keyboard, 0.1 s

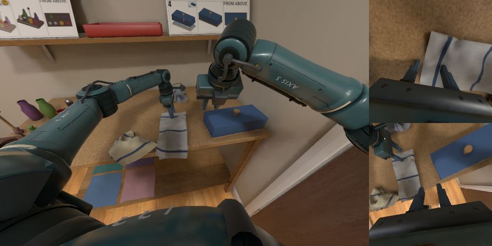R 87 231 348, -2 90 43, 100 1 2, 31. L -68 421 564, 17 98 -5, -2 -5 -100, 51. Base. Head 19 41. Camera 476, 0 66 75, 100 0 0

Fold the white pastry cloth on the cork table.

-
